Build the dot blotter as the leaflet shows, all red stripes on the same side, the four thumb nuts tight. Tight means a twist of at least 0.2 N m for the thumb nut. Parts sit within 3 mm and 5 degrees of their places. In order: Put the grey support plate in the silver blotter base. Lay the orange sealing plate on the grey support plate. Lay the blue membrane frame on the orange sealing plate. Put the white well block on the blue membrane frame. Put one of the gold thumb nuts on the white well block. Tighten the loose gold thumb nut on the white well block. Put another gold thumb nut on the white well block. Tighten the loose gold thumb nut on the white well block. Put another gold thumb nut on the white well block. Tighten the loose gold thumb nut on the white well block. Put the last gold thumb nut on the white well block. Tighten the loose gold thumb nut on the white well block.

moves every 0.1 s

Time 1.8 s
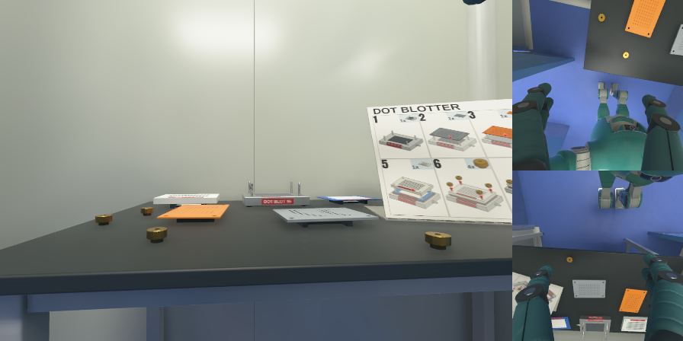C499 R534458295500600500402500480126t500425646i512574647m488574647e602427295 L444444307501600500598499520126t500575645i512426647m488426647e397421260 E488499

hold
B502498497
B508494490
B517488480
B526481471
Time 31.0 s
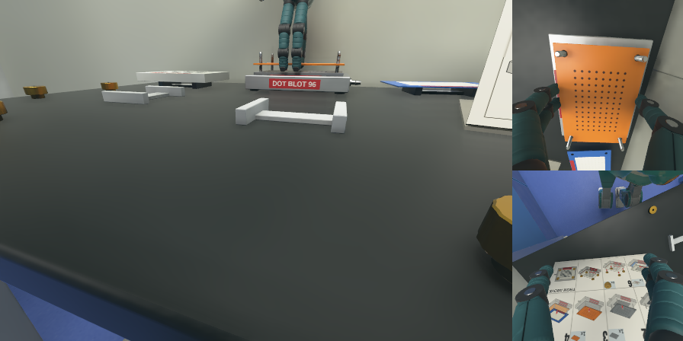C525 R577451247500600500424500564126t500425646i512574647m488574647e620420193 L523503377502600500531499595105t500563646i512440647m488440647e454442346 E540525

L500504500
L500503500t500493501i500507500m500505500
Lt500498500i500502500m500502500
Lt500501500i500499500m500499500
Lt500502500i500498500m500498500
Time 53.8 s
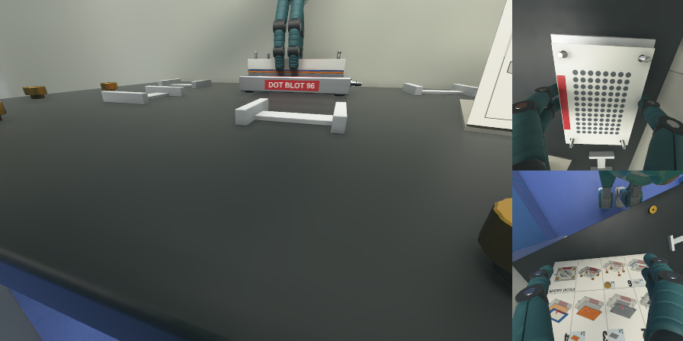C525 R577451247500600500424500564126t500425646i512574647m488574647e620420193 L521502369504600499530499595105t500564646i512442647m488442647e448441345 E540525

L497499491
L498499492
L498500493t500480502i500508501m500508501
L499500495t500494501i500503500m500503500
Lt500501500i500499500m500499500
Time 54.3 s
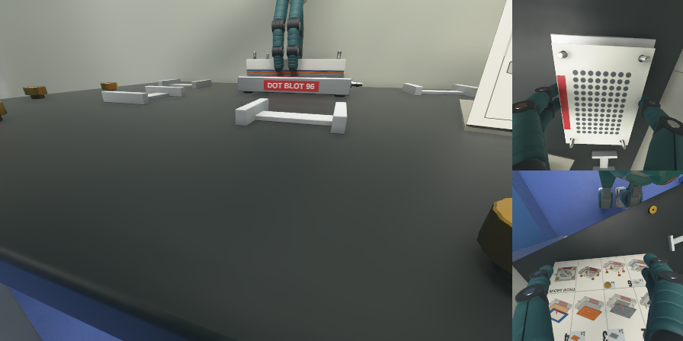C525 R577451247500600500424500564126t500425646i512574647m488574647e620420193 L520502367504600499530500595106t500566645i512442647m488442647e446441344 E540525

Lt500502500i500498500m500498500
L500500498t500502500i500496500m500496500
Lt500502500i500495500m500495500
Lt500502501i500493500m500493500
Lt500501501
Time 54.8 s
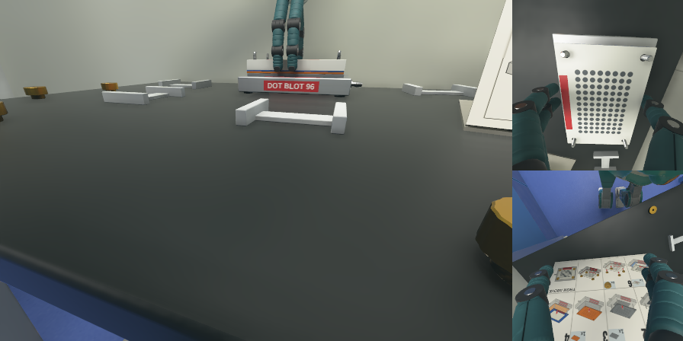C525 R577451247500600500424500564126t500425646i512574647m488574647e620420193 L520502367504600499531500595119t500571645i512435647m488435647e447441344 E540525

Lt500499501
Li500498499m500498499
L500498500t500505500i500493500m500492500
L500496500i500493500
L500491500m500495500
L499486500t500499500i500502500m500501500
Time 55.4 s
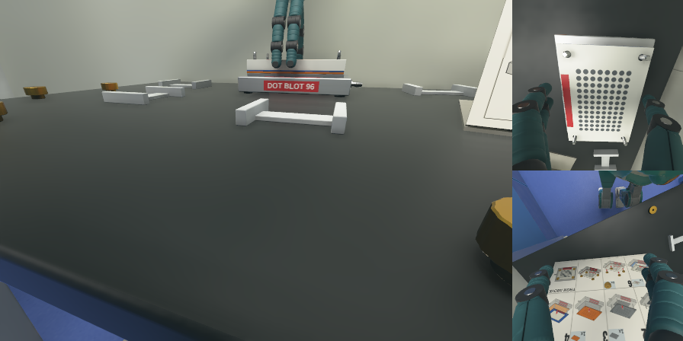C525 R577451247500600500424500564126t500425646i512574647m488574647e620420193 L520500367504600499531500595126t500576645i512426647m488426647e447441344 E540525

L495482500t500488500i500511500m500511500
L489480499t500488500i500511500m500511500
L478482498500499500500t500489499i500510499m500510499
L466487497500498501500t500492499i500510499m500509499
L454491496500498501500t500494500i500511500m500510500
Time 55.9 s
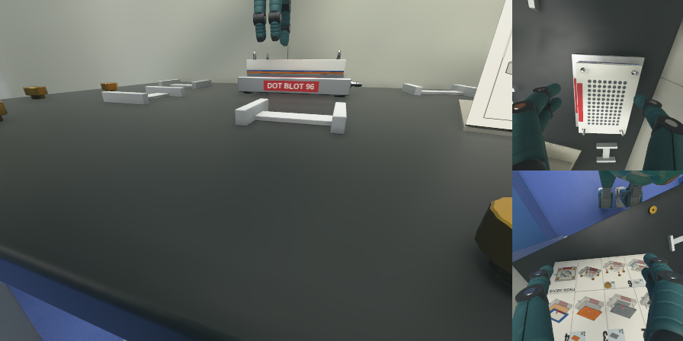C525 R577451247500600500424500564126t500425646i512574647m488574647e620420193 L513492366504600499530500595106t500562646i512439647m488439647e438439342 E540525

L444496495500498501500t500494500i500512500m500511500
L438500495500497501500t500494500i500512500m500512500
L437503494t500493500i500512500m500511500
L438504494500498502500t500493500i500512500m500511500
L437505494500497502500t500492500i500512500m500512500
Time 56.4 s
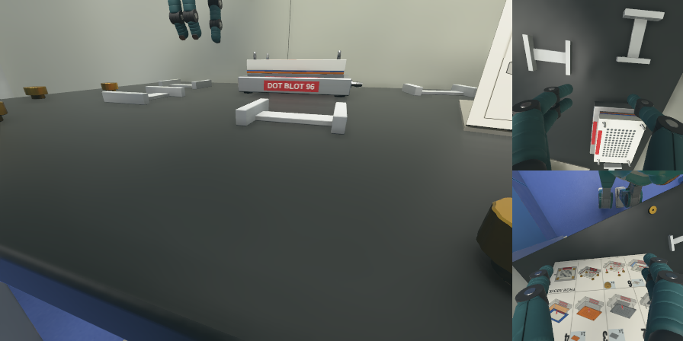C525 R577451247500600500424500564126t500425646i512574647m488574647e620420193 L482491363503600500526499596080t500553646i512457647m488455647e412445328 E540525

L438508494t500491500i500512500m500512500e461518466
L438510494499498501500t500491500i500511500m500512500e464519464
L445511495499498501500t500491500i500505500m500505500e471518467
L452512496500498502500t500489500i500504500m500505500
L464510497500498502500t500488500m500504500
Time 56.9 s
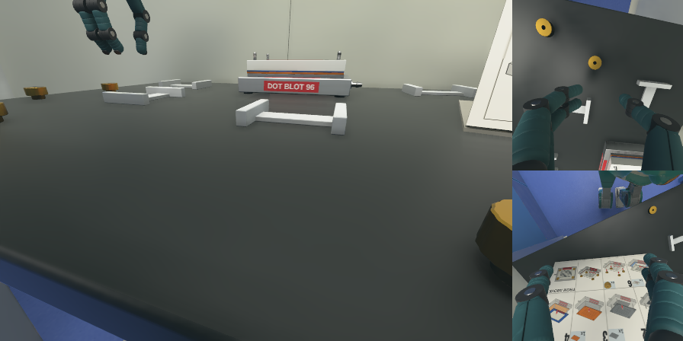C525 R577451247500600500424500564126t500425646i512574647m488574647e620420193 L447496360501600500522500598052t500538646i512471647m488469647e394454309 E540525

L477507498t500499500i500502500m500503500
L489504500t500494499i500507499m500508499
L496501500t500496500i500501500m500501500
Lt500491499i500505499m500505499
Lt500497500i500498500m500498500
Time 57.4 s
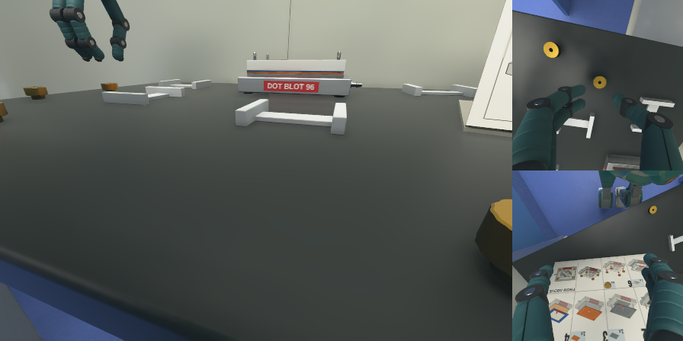C525 R577451247500600500424500564126t500425646i512574647m488574647e620420193 L441498359500600500521500598038t500530645i512475646m488475647e391455305 E540525

Li500501500m500502500
L500503501t500499500m500501500
L499508502t500496499i500503499m500504499
L497515503t500497500i500502500m500501500
L495521504t500497500i500502500m500503500
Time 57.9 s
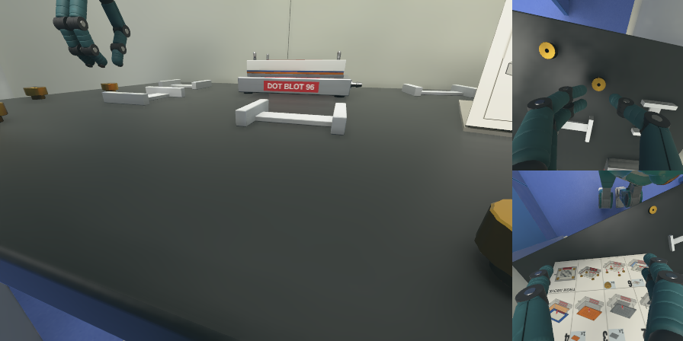C525 R577451247500600500424500564126t500425646i512574647m488574647e620420193 L440502360500600500521500598031t500525645i512477646m488477646e391455305 E540525

L496522503t500501501i500499501m500499501
L498519502t500499500i500501500m500501500
L499514501i500500501m500499500
L500508500t500499500
L500503500
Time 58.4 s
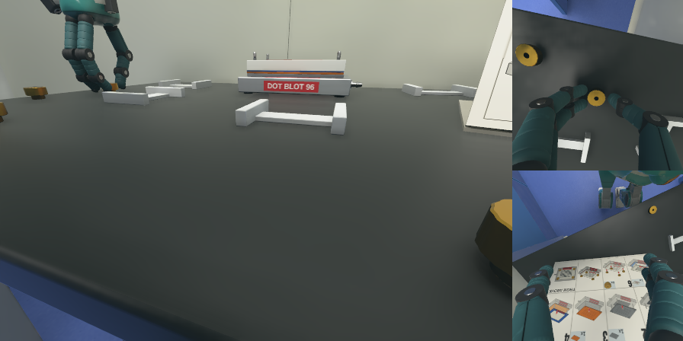C525 R577451247500600500424500564126t500425646i512574647m488574647e620420193 L439511361499600500521500598030t500524645i512477647m488477646e391454304 E540525

L500501500
hold
Lt500496500i500506499m500505500
hold
Lt500496500i500506499
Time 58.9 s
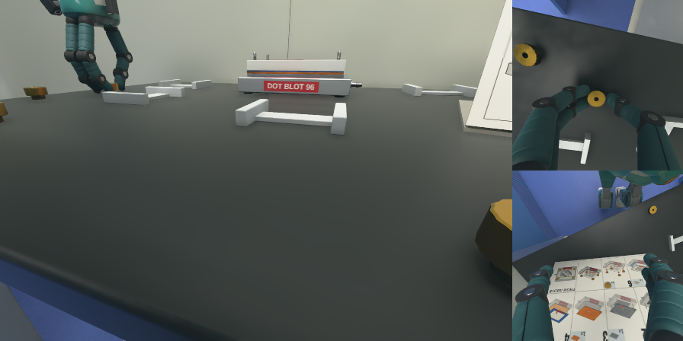C525 R577451247500600500424500564126t500425646i512574647m488574647e620420193 L439511361500600500521500598022t500520645i512481646m488481646e391454304 E540525

Lt500496500i500505500m500505500
Lt500496500m500505500
Lt500499500i500501500m500501500
Lt500496498i500503498m500502499
Lt500492497i500507497m500505498
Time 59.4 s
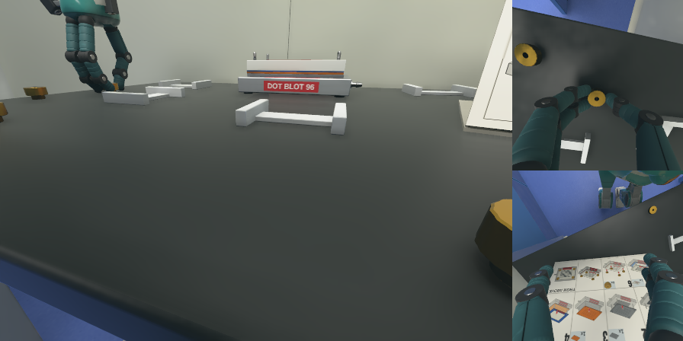C525 R577451247500600500424500564126t500425646i512574647m488574647e620420193 L439511361500600500521500598019t500519646i512483647m488483647e391454304 E540525

Lt500490496i500508497m500507497
hold
Li500509497m500506498
Lt500494498i500507498m500503499
hold
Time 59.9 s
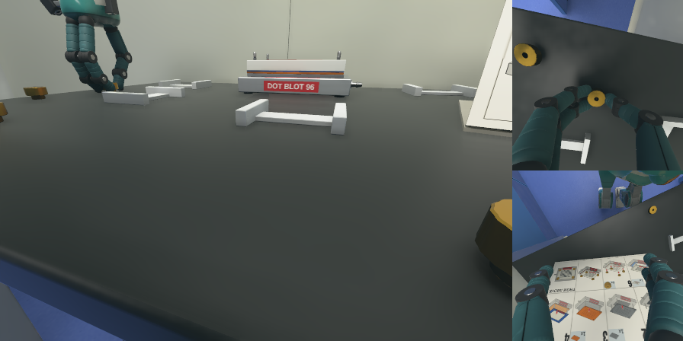C525 R577451247500600500424500564126t500425646i512574647m488574647e620420193 L439511361500600500521500598017t500518645i512483646m488485646e391454304 E540525

L500499500
L500497500
L500493500500499500500
L502487501500497500500
L506481502500493500500
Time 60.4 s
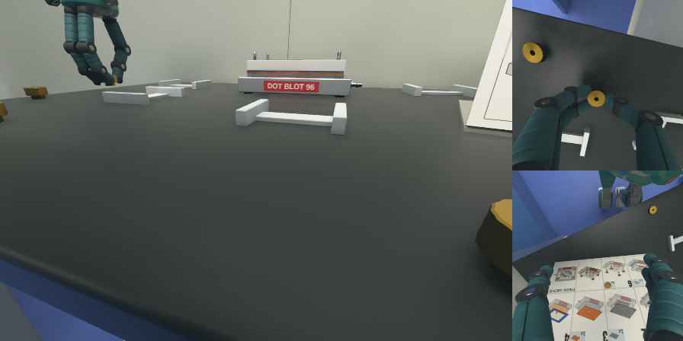C525 R577451247500600500424500564126t500425646i512574647m488574647e620420193 L440507361500600500517500598017t500518645i512483646m488484646e391454304 E540525

L515478505500485500500
L527476509500477500500e514494523
L540476514500467500500e523490533
L550478517500459500500t500493498i500508498m500504499e530486538
L556481518500455500500t500492497i500509497m500505498e537485540
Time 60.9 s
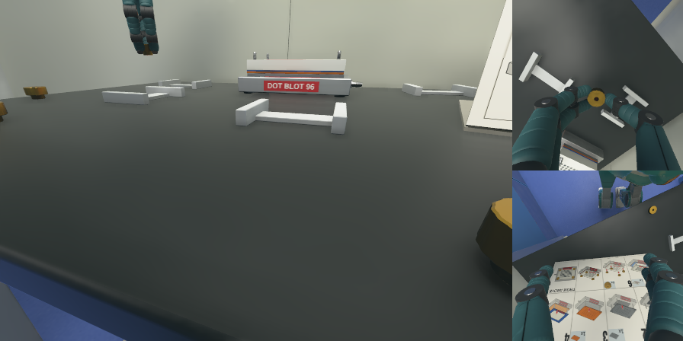C525 R577451247500600500424500564126t500425646i512574647m488574647e620420193 L459494368500600500462500592017t500518645i512483647m488484646e401449318 E540525

L559482519501453499500t500490497m500506498
L560485519500452499500i500509497
L561488519500451500500
L562494518500452500500i500510497
L559500516500454499500e551491523
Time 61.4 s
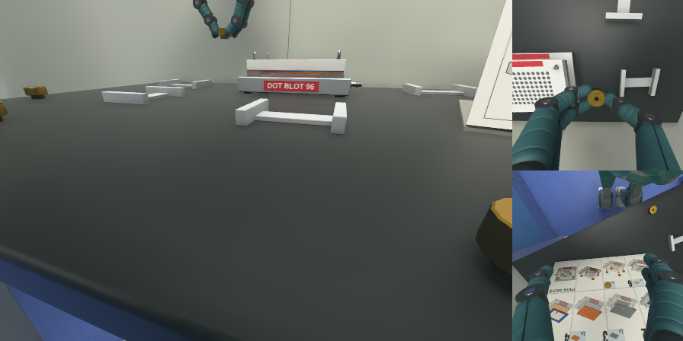C525 R577451247500600500424500564126t500425646i512574647m488574647e620420193 L493489378500600499404500528016t500517645i512483647m488485646e427442337 E540525

L553506515501458499500e547492517
L542509512501466500500
L528510509500476500500
L516508506500485499500
L506504503501493499500t500491497m500505499
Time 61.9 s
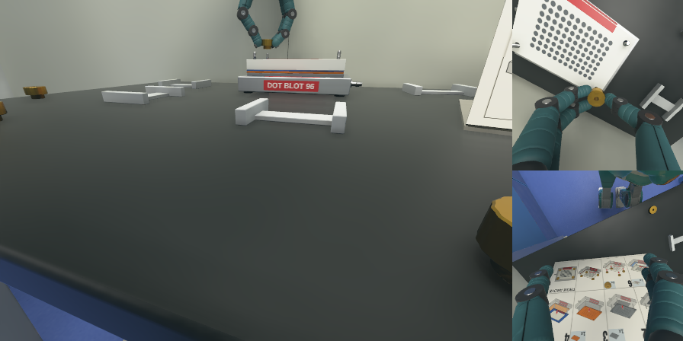C525 R577451247500600500424500564126t500425646i512574647m488574647e620420193 L509492383501600499402500482016t500517645i512483647m488485646e445440344 E540525

L501500500t500494497i500507497m500503499
hold
Lm500503499
Lt500493498
L500501501
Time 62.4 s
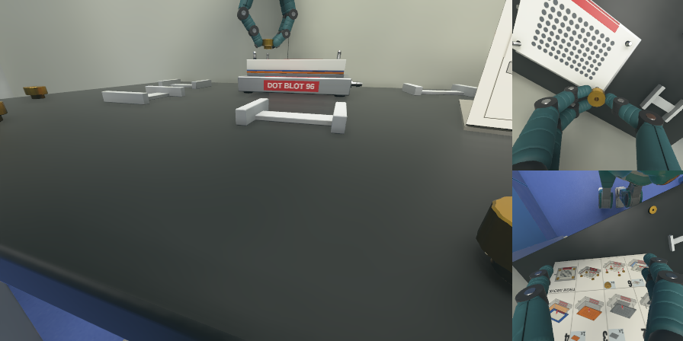C525 R577451247500600500424500564126t500425646i512574647m488574647e620420193 L510493383501600500402501480017t500518645i512483646m488485646e445440344 E540525

L500502501501500501500
L500504500
L500505500
L500505501
L500505500
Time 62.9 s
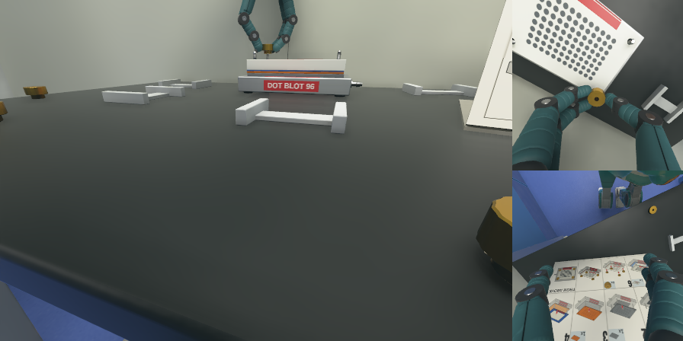C525 R577451247500600500424500564126t500425646i512574647m488574647e620420193 L510495383500600500402500480017t500518645i512483646m488484646e446440344 E540525

L500505500
L499505500
hold
L500502500
hold
hold
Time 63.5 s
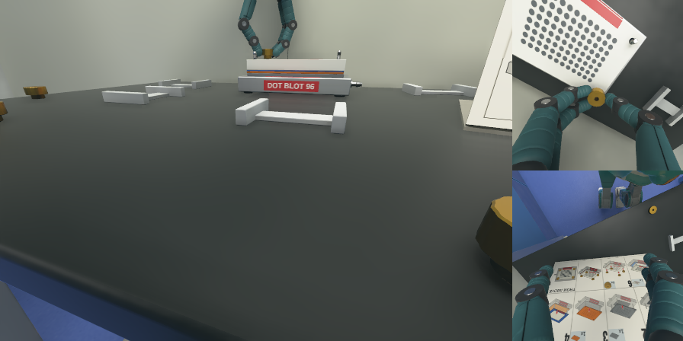C525 R577451247500600500424500564126t500425646i512574647m488574647e620420193 L510497383500600500402500480017t500518645i512483646m488484646e445441344 E540525

L500500501500512500500
L500500501500526500500
L501500501500541500500
L501500501500553500500
L501501501500558501500e501500500
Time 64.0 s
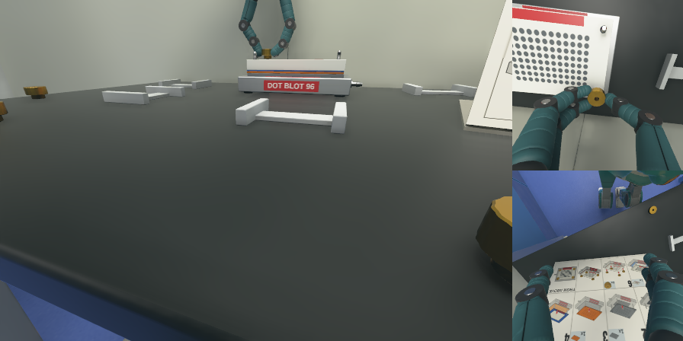C525 R577451247500600500424500564126t500425646i512574647m488574647e620420193 L510497384500600500407500536017t500518645i512483646m488485646e445442345 E540525

L501500501500560501500t500492497i500509497m500504499
L501500500500560500500t500491497i500510497m500505499
L501500500500559500500t500490496
L501500500500560500500
L501500500500560501500i500511496e501500500
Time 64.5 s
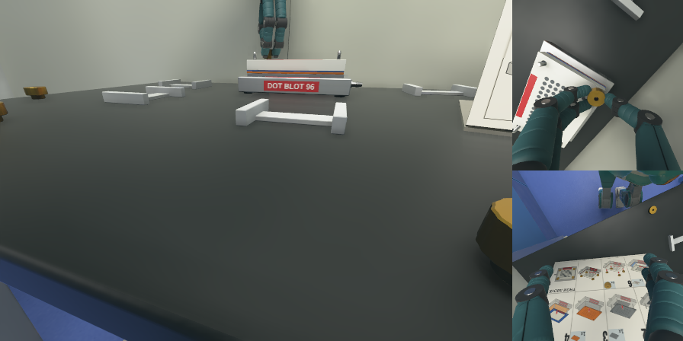C525 R577451247500600500424500564126t500425646i512574647m488574647e620420193 L510497384500600500480500598016t500517645i512483646m488485646e446444345 E540525

L501500499501560500500m500505498
L501500499501560500500
L500500499500560500500
L500500499500560501500e500500500
L500500500500560501500
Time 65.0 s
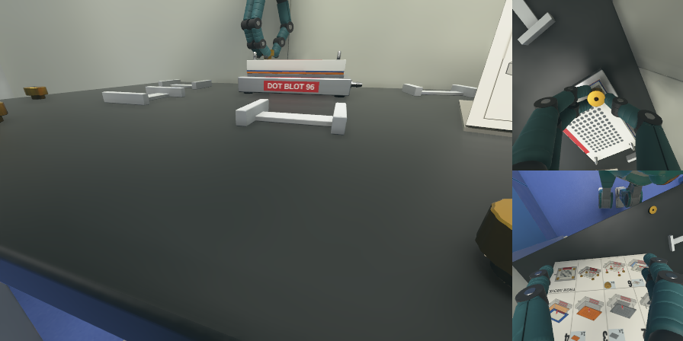C525 R577451247500600500424500564126t500425646i512574647m488574647e620420193 L511497383501600500585499552016t500517645i512483646m488485646e445444345 E540525

L500500500500557500500t500493498i500508498m500504499
L499500500500543500500t500498499i500503499m500501499
L500500500500524500500t500501500i500499500m500499500
L500500500500501500500t500502500i500498500m500498500
L500500501500480500500t500503500i500497500m500497500
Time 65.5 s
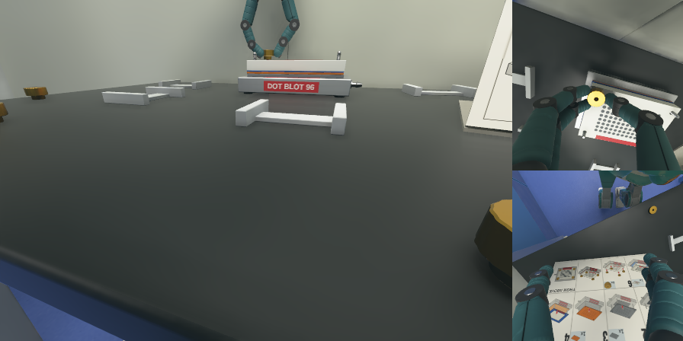C525 R577451247500600500424500564126t500425646i512574647m488574647e620420193 L511497383500600500600500495020t500519645i512481647m488483646e445445345 E540525

L500500501500460500500i500497500m500497500e501496499
L501500501500447500500t500502500i500498500
L501500501500442499500m500498500
L500500501500441499500t500501500m500498500
L499500501500440500500t500501500
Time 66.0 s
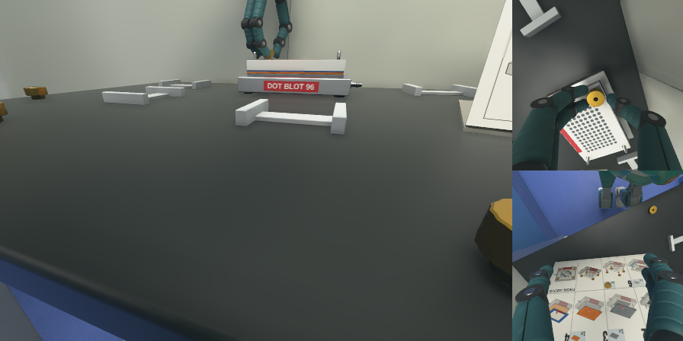C525 R577451247500600500424500564126t500425646i512574647m488574647e620420193 L511497383501600500564499577025t500522645i512479647m488480646e445444345 E540525

L500500501500441500500t500501500i500499500e501496499
L500500501500441500500m500499500
L499499501500440500500
L499500500500441500500
L499500500500440499500e499497499
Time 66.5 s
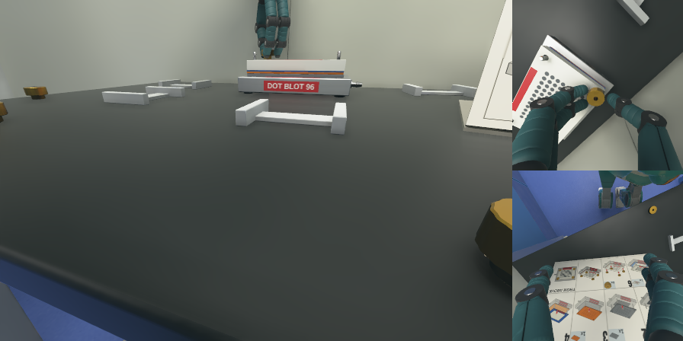C525 R577451247500600500424500564126t500425646i512574647m488574647e620420193 L510497384500600501470500595027t500522645i512478647m488479646e446443345 E540525

L499500500500440499500
L499499500500441500500t500496500i500504500m500503500
L498500499500441500500t500495500i500505500m500504500e500496499
L499500499500443500500i500505500m500504500
L499499499500457499500t500495500i500505500m500504500
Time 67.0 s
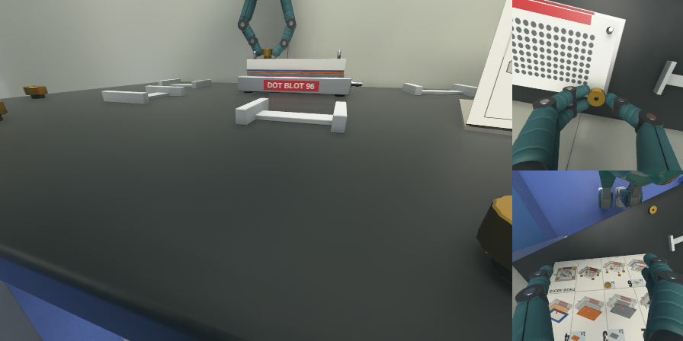C525 R577451247500600500424500564126t500425646i512574647m488574647e620420193 L510497383500600501400500506020t500519645i512481647m488482646e445441344 E540525

L500500500500473499500t500501500i500500499m500504500
L500500500500488500500t500499499i500501499m500499500
Lt500495498i500504498m500502499
Lt500490496i500508498m500504498
Lt500488496i500509498m500507498
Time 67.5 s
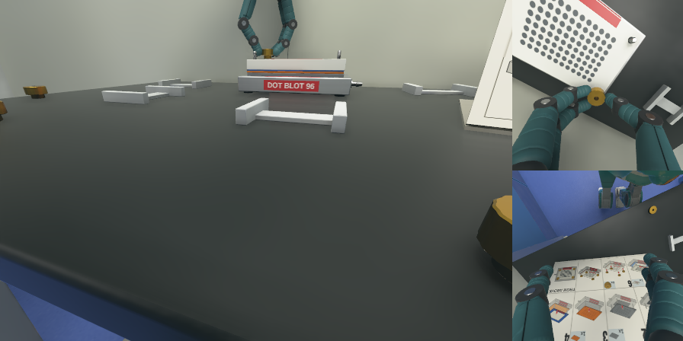C525 R577451247500600500424500564126t500425646i512574647m488574647e620420193 L510497383500600501402500481018t500518645i512483646m488484646e445441344 E540525

L500500500500502500500
L501500500500512500500
L501500500500524500500t500492497i500508498m500503499
L501500500500540500500t500493498i500506498m500502499
L501500501500553500500t500492497i500507498e501499500
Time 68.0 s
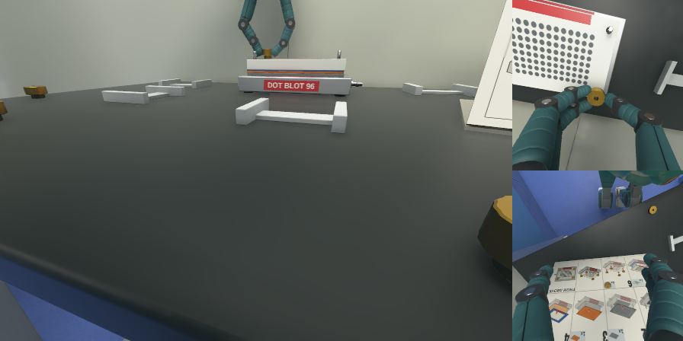C525 R577451247500600500424500564126t500425646i512574647m488574647e620420193 L510497384501600501404500527017t500517645i512483647m488485646e445442344 E540525

L501500501500558501500
L502500500500559501500m500503499
L501500500500559500500t500490496i500509497m500504498
L501500500500560500500m500505498
L501500499501560501500
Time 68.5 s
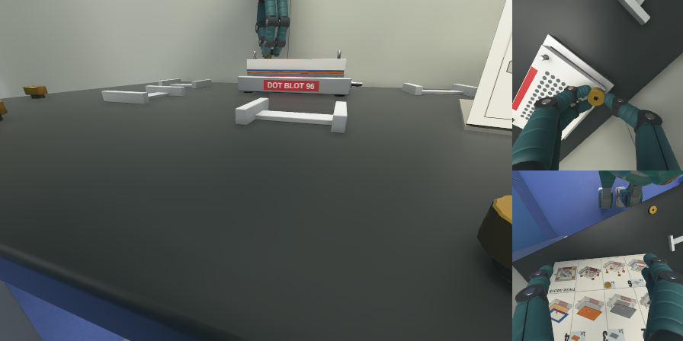C525 R577451247500600500424500564126t500425646i512574647m488574647e620420193 L510497384501600500470500595016t500517645i512483647m488485645e446443345 E540525

L501500499501560501500e501498500
L500500499500560500500m500505499
L500499499500559500500
L500500499500559501500
L500500499500560501500
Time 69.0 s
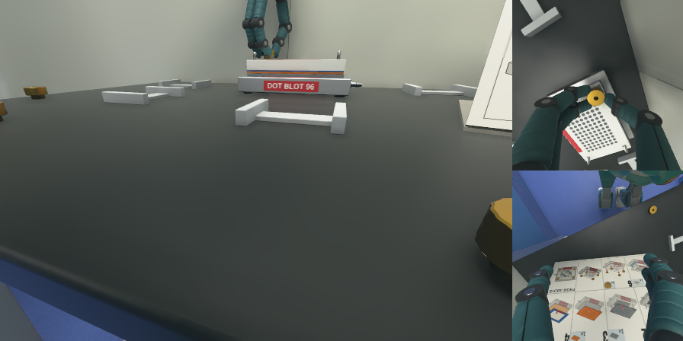C525 R577451247500600500424500564126t500425646i512574647m488574647e620420193 L511497383500600500572499569016t500517645i512483647m488485646e446444345 E540525

L499499500500559500500
L499500500500556500500t500492498i500507498m500504499e498499499
L499500500500543500500t500497499i500502499m500501499
L499500500500524500500t500501500i500499500m500499500
L500500501500501500500t500502500i500498500m500498500
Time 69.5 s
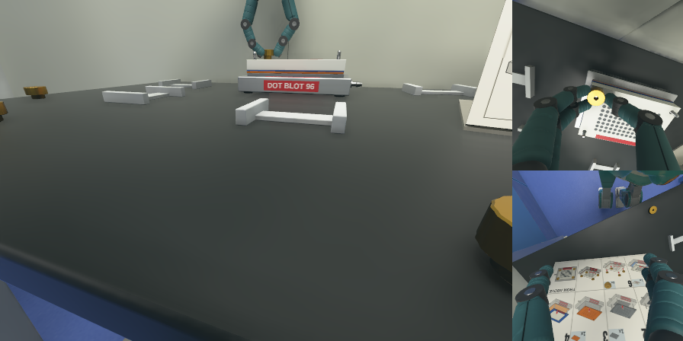C525 R577451247500600500424500564126t500425646i512574647m488574647e620420193 L511497383501600500600499492018t500518645i512482647m488484646e445444345 E540525

L500500501500480500500t500503500i500497500m500497500
L500500501500460500500t500503500i500497500m500496500
L500500501500447500500i500497500
L501500501500442500500m500497500
L501500501500441499500t500501500e502496500
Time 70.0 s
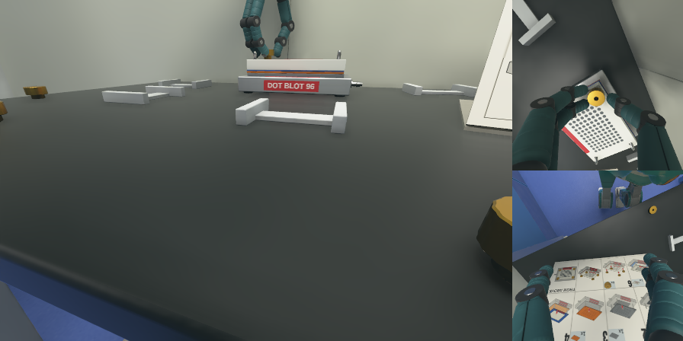C525 R577451247500600500424500564126t500425646i512574647m488574647e620420193 L511497383500600500579500561026t500522646i512478647m488480646e446445345 E540525

L500500501500441499500t500501500
L499500501500440500500m500499501
L499501501500440500500
L499500501500441500500e500497499
L499500500500441500500
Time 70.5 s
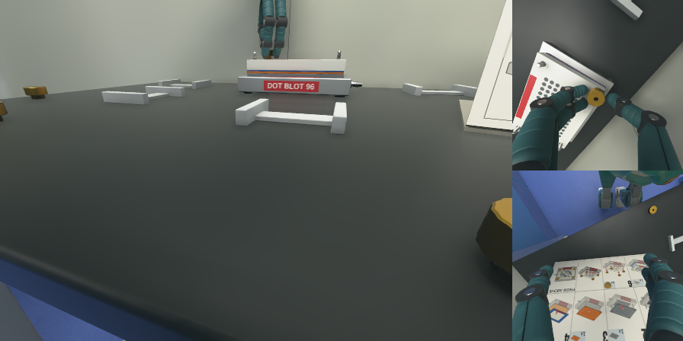C525 R577451247500600500424500564126t500425646i512574647m488574647e620420193 L510497384500600500470500595028t500523646i512478647m488478647e446443345 E540525

L499499500500441499500
L499500500500440499500e500495499
L499500500500440500500t500496500i500505500m500505500
L499500500500441500500t500495500m500506500
L499500500500444500500t500495500i500506500
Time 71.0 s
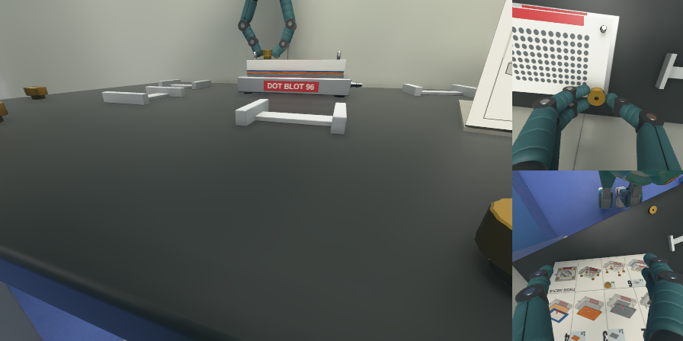C525 R577451247500600500424500564126t500425646i512574647m488574647e620420193 L510497384500600501403500525022t500520646i512481647m488482647e445442344 E540525

L499500499500458500500t500495500i500506500m500505500
L500500499500474499500t500497499i500503499m500502499
L500500500500488499500t500493497i500505498m500505498
L500500501500496500500t500490495i500507496m500507496
Lm500506497
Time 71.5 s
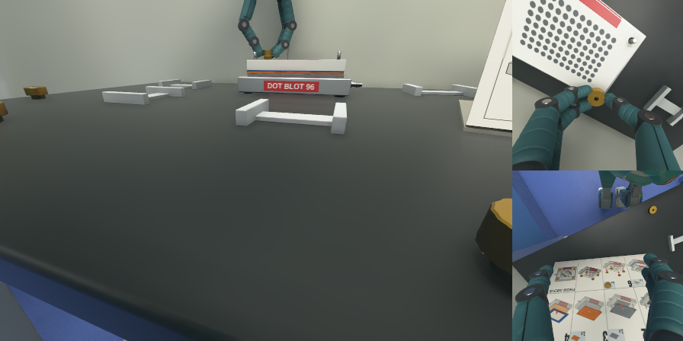C525 R577451247500600500424500564126t500425646i512574647m488574647e620420193 L510497383500600500402500481016t500517645i512483647m488485646e445442344 E540525

Lt500489496i500509497m500507498
L500499500500502500500
L500499501500512500500
L501499501500525500500t500491497i500507498m500505499
L501499501500541500500t500493498m500504499e501499500
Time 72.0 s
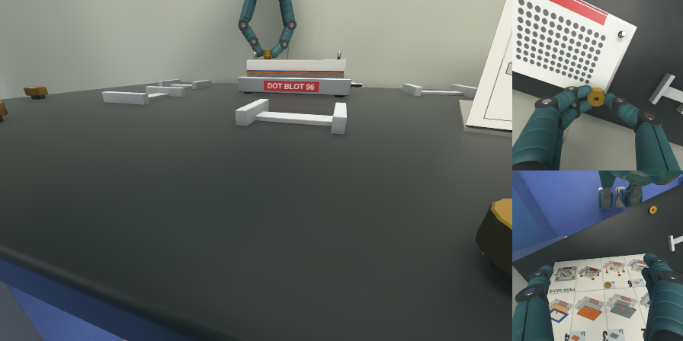C525 R577451247500600500424500564126t500425646i512574647m488574647e620420193 L510497383500600500400500507015t500517645i512483646m488486646e445442344 E540525

L501499501500553500500t500492497
L501500501500558500500t500490496i500508497m500505498
L501500501500559500500t500489496i500509497m500506498
L502499500501560501500
L502499500501560501500e502499500
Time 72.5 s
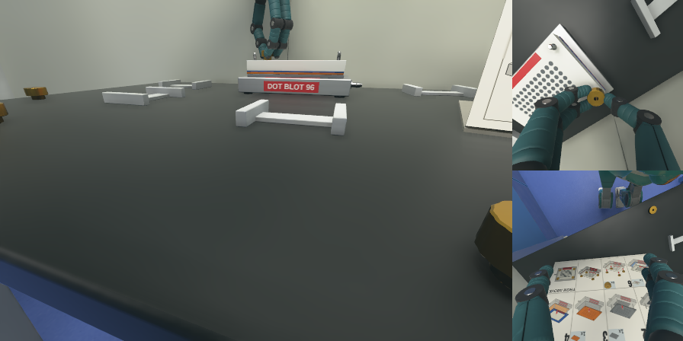C525 R577451247500600500424500564126t500425646i512574647m488574647e620420193 L510497384500600501450500586015t500516645i512483647m488486646e446443345 E540525

L501500500500560500500
L501499499500559500500
L501499499500559501500
L501500499500559501500
L500500499500560500500e499501500
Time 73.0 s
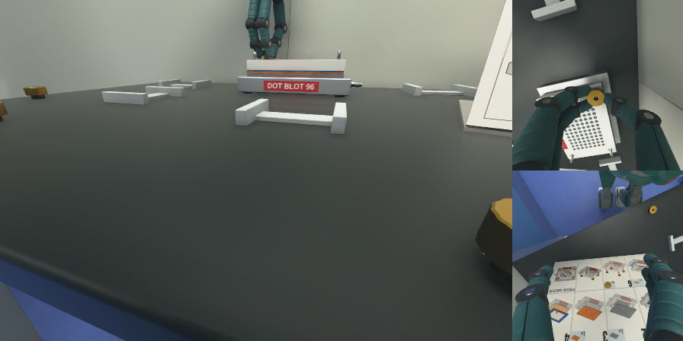C525 R577451247500600500424500564126t500425646i512574647m488574647e620420193 L511497383500600500564500577015t500516645i512483647m488486646e446444345 E540525

L500499499500560500500
L500499499500560500500
L499500499500557500500t500493497i500507497m500505498
L499500500500543500500t500498499i500503499m500502499e498499499
L499499500501524501500t500501500i500499500m500499500
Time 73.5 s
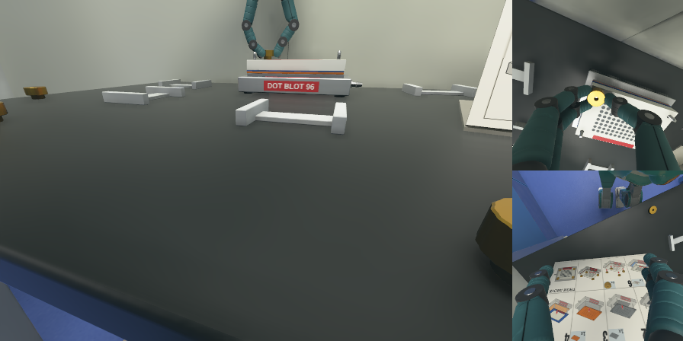C525 R577451247500600500424500564126t500425646i512574647m488574647e620420193 L511497383501600500600499494016t500517645i512483647m488486646e445445345 E540525

L500499500501500500500t500502500i500497500m500498500
L500500501500480500500t500503500i500496500m500496500
L500500501500461500500t500504500i500496500m500495500
L501500501500447500500t500504500m500494500
L501500501500442499500m500496500
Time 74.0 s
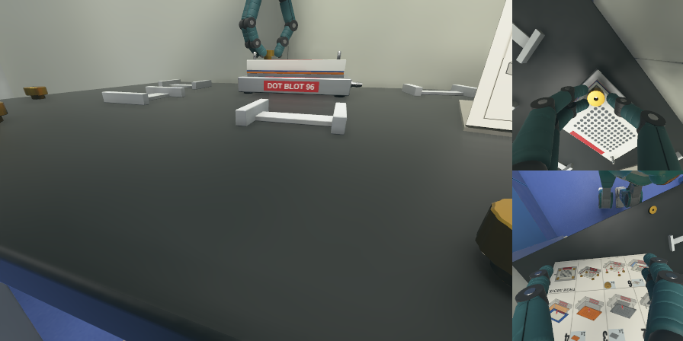C525 R577451247500600500424500564126t500425646i512574647m488574647e620420193 L511497383500600501585499552026t500522646i512478647m488479647e446445345 E540525

L500500501500441499500e500497499
L499500501500441499500
L500500501500440500500
L500501501500440500500e501496499
L499501501500440499500
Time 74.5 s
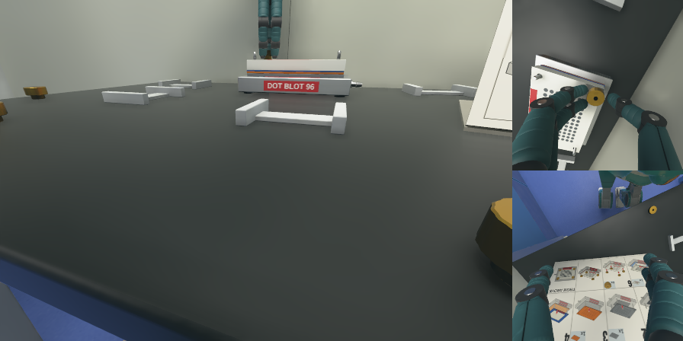C525 R577451247500600500424500564126t500425646i512574647m488574647e620420193 L511497384500600501492499600028t500523645i512478647m488478647e446443345 E540525

L499499500500440499500
L498500500500441500500
L499500500500441500500
L499500500500441499500t500496500i500505500m500504500e500496499
L499500499500441499500t500495500i500506500m500505500
